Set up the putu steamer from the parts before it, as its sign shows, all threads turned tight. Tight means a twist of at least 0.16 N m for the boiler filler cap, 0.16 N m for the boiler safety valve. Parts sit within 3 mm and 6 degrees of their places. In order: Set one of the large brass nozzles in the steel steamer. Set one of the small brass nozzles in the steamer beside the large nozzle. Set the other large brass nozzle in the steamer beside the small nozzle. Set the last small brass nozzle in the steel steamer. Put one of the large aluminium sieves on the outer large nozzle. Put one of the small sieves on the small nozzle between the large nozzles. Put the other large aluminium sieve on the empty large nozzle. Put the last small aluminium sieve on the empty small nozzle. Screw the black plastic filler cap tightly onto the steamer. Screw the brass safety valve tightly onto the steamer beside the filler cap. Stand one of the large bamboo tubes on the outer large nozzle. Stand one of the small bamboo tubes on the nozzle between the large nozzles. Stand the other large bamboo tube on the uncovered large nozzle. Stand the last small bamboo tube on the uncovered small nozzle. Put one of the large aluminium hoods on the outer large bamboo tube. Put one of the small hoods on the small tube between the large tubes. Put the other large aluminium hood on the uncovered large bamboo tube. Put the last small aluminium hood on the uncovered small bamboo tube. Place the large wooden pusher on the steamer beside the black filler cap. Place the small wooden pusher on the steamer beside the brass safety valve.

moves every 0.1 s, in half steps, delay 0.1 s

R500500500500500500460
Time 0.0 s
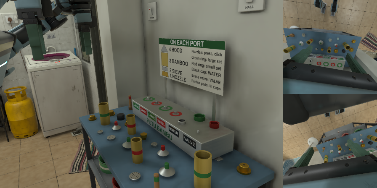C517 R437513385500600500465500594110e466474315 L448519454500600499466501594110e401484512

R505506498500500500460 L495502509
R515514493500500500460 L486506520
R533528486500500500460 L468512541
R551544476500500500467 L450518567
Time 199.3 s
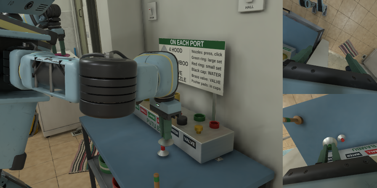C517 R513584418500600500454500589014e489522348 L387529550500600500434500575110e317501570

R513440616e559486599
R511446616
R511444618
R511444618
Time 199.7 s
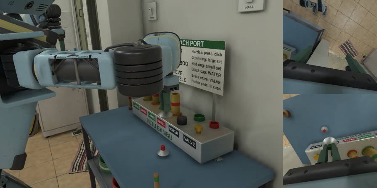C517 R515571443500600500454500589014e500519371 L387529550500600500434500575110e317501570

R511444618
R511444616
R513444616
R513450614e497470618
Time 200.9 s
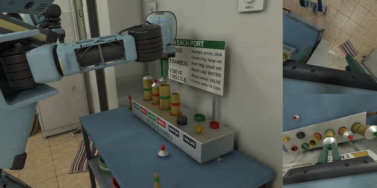C517 R520555489500600500454500589014e502511415 L387529550500600500434500575110e317501570

hold
hold
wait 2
R500510498
R498518496
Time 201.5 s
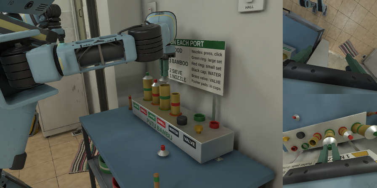C517 R520555489500600500454500589014e502511415 L387529550500600500434500575110e317501570

R498520498
R500516500
R500514500
R500512500
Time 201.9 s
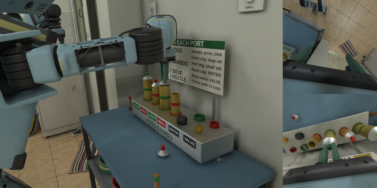C517 R520559489500600500454500589014e502513414 L387529550500600500434500575110e317501570

R500510500
R500508500
hold
R500504500
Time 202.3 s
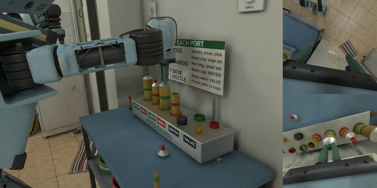C517 R520560489500600500454500589014e502514414 L387529550500600500434500575110e317501570

hold
hold
R500504500500500500515
hold
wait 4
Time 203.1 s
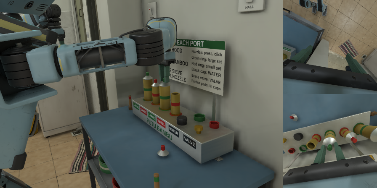C517 R520561489500600500454500589029e502514414 L387529550500600500434500575110e317501570

R500490500
R498476500
R498458494
R497440480
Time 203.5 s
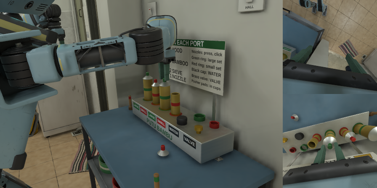C517 R520556488500600500454500589029e502512414 L387529550500600500434500575110e317501570

R493448458
R490482434
R488526416500500500503
R488556406
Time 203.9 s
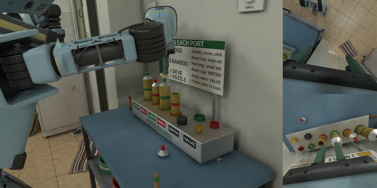C517 R518551478501600500454500589029e503510406 L387529550500600500434500575110e317501570

R485574402
R486578404e491530396
R486580404e483526400
R486580406
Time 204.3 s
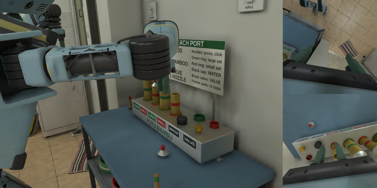C517 R515568455501600500454500589032e502518378 L387529550500600500434500575110e317501570

R486582404
R486582406
R486580412
R488580422
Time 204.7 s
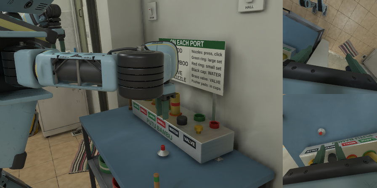C517 R512586435500600500454500589032e495523359 L387529550500600500434500575110e317501570

R493568444
R495552472
R498532492
hold
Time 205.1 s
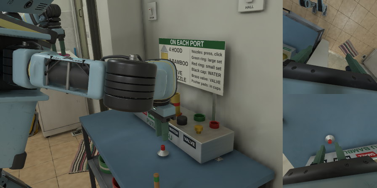C517 R510597427500600501454500589032e492525354 L387529550500600500434500575110e317501570

hold
hold
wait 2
R502520500498500500500
R504538502
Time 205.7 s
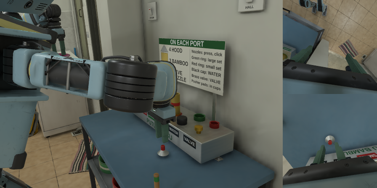C517 R510598427500600500454500589032e492526354 L387529550500600500434500575110e317501570

R502542500
R500534500
R500526500
R500516500
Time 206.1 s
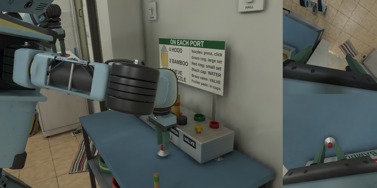C517 R511606427500600499454500589032e493528356 L387529550500600500434500575110e317501570

hold
R500502500
R500500500500500500469
hold
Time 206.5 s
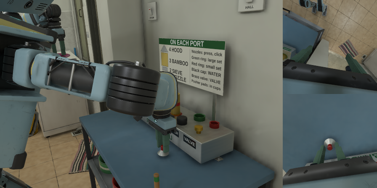C517 R511608428500600500454500589032e493529356 L387529550500600500434500575110e317501570

hold
hold
hold
hold
R500486500
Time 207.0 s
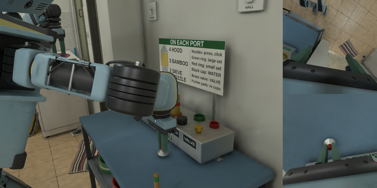C517 R511608428500600500454500589014e493529356 L387529550500600500434500575110e317501570

R500466502
R502434508
R506408516e504474502
R513396530e512472518
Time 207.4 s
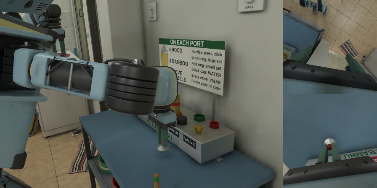C517 R511597429500600500454500589014e493525355 L387529550500600500434500575110e317501570

R519394548e521474535
R526400565
R532410577
R536424589
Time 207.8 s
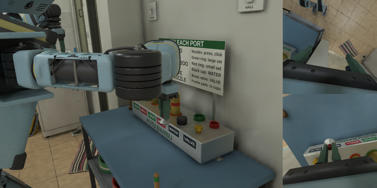C517 R516575440500600499453500589014e499520367 L387529550500600500434500575110e317501570

R540432595
R543438599
R540444595502500500500
R532462581e506478586
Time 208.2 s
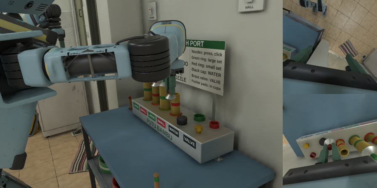C517 R524561460500600499453500589014e504516389 L387529550500600500434500575110e317501570

R526480561e502478570
R517504536e499494536
R508518514
R502520500
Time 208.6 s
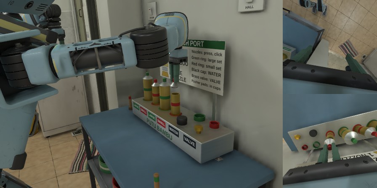C517 R529557471500600500453500589014e504513399 L387529550500600500434500575110e317501570

hold
hold
hold
hold
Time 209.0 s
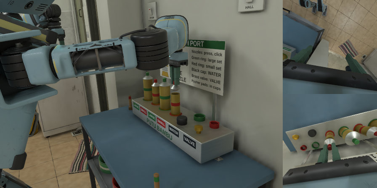C517 R529560471500600500453500589014e504514399 L387529550500600500434500575110e317501570

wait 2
R500508502
R498518502
R498520500
R500516500
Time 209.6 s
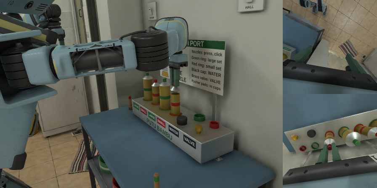C517 R529563472500600500453500589014e504515399 L387529550500600500434500575110e317501570

R500514500
R500514500
R500510500
R500508500
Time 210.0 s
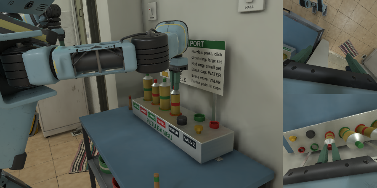C517 R529565472500600500453500588014e504517398 L387529550500600500434500575110e317501570

hold
hold
R500502500500502500515
hold
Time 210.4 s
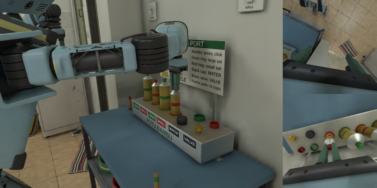C517 R529566472500600500454500589020e504517398 L387529550500600500434500575110e317501570

hold
hold
R500496500
R500484498
R500466494500502498500
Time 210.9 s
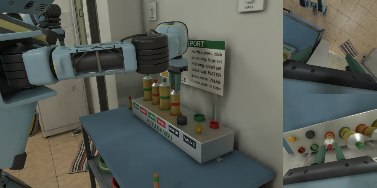C517 R529565472500600500454500589029e504516398 L387529550500600500434500575110e317501570

R493450474502512496500
R483444448502526494500
R474466413504542490500
R467496389504554486500
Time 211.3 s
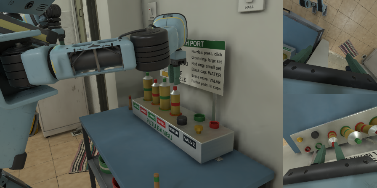C517 R526555464504600501466500594029e503513386 L387529550500600500434500575110e317501570

R465520377502560484500
R463530379502560484500
R463536377500560484500
R463538377496560484500
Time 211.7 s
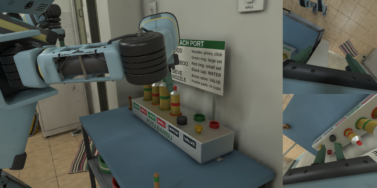C517 R519559438516599499510500600029e496517360 L387529550500600500434500575110e317501570

R463536375494560486500
R461536375494560486500
R461534375492560486500
R459534375490560486500
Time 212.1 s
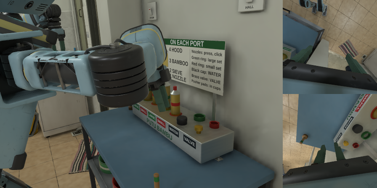C517 R511567411524596486552500586029e483519340 L387529550500600500434500575110e317501570

R459536375488558488500
R459540379488556490500e428506438
R465554399488548492500e441510454
R476566429492534494500
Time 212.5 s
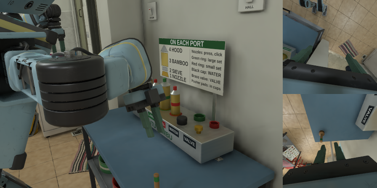C517 R503574387523592470580500560029e470520329 L387529550500600500434500575110e317501570

R487562460494518498500
R496544486
R500524500
hold
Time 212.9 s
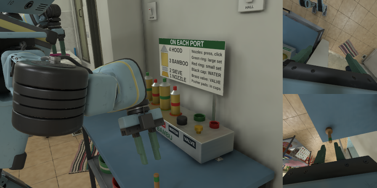C517 R500587377520590462589500546029e466520326 L387529550500600500434500575110e317501570

hold
hold
hold
R506516494
R510532488
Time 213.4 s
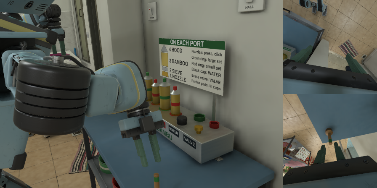C517 R500587377520590462589500546029e466520326 L387529550500600500434500575110e317501570

R510540484
R508542484
R508538486
R508530488
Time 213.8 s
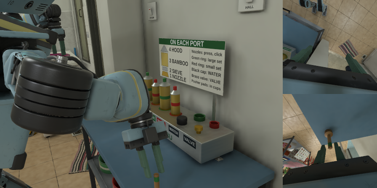C517 R502596374519590462589500546029e466520327 L387529550500600500434500575110e317501570

R506520492
R502514494
hold
hold
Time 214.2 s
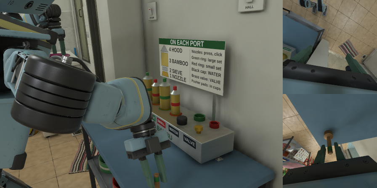C517 R503600372519590462589500546029e467520327 L387529550500600500434500575110e317501570

R500500500502500500472
hold
hold
hold
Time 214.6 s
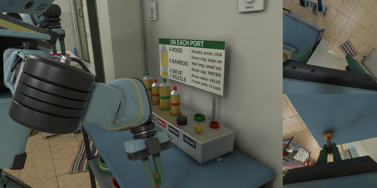C517 R503600372519591463589500546013e466520327 L387529550500600500434500575110e317501570

hold
hold
R502484504
R508468512500498500500
R525454535498480500500
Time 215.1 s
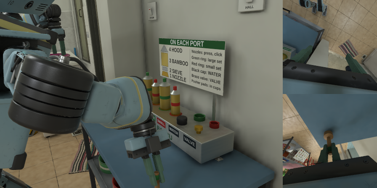C517 R504597373520591463588500547013e466520326 L387529550500600500434500575110e317501570

R546444563498460500500
R560440584500444500500
R566442594500436500500
R569446600500432500500
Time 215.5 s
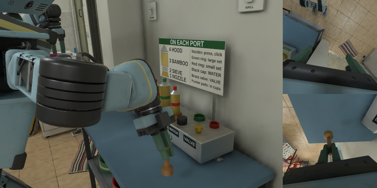C517 R515585390532591473565500576013e474520333 L387529550500600500434500575110e317501570

R569446602500432500500
R569446600500432500500
R567448600500432500500
R567448602500432500500e543494549
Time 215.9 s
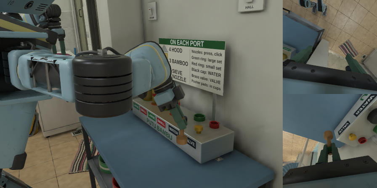C517 R530573412541591492519500598013e484521342 L387529550500600500434500575110e317501570

R567448602500432500500e541488551
R565452602500432500500e539484555
R561464600500434500500
R552486583502448500500
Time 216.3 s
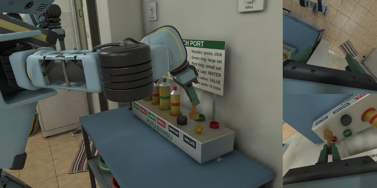C517 R544563434540591512470500595013e493518355 L387529550500600500434500575110e317501570

R540512561502464500500
R521530531500480498500
R506534510
R500522500
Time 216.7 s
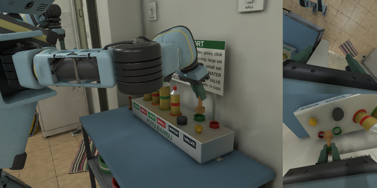C517 R549568442538591520454500589013e496519361 L387529550500600500434500575110e317501570

hold
hold
hold
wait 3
R505504522
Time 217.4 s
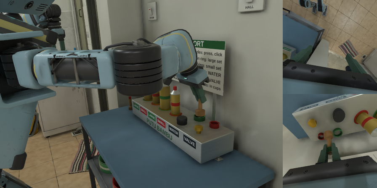C517 R549569442538591519454500589013e496519361 L387529550500600500434500575110e317501570

R509510546
R511514556
R511518550
R507518534
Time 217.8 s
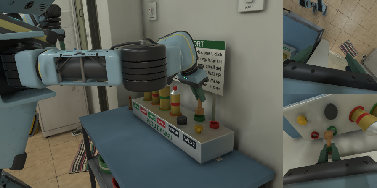C517 R551572453537591519454500589013e500520371 L387530550500600500434500575110e317501570

R504518518
R502516506
R500514502
R500514502
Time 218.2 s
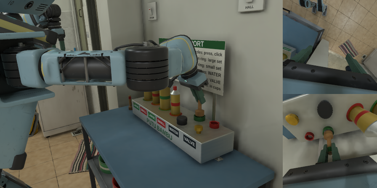C517 R552575455538591519454500589013e501522373 L387529550500600500434500575110e317501570

R500514502
R500514500
R500514498
R500512498
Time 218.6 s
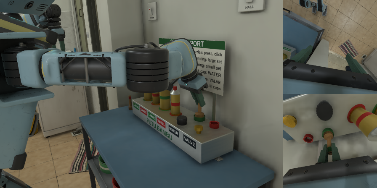C517 R552578455538591519454500589013e501523373 L387529550500600500434500575110e317501570

R500510500
hold
hold
hold
R500502500500500502515
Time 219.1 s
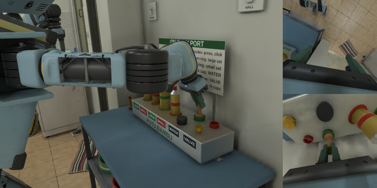C517 R552579455538590520454500589013e501523373 L387529550500600500434500575110e317501570

hold
hold
hold
R500490500
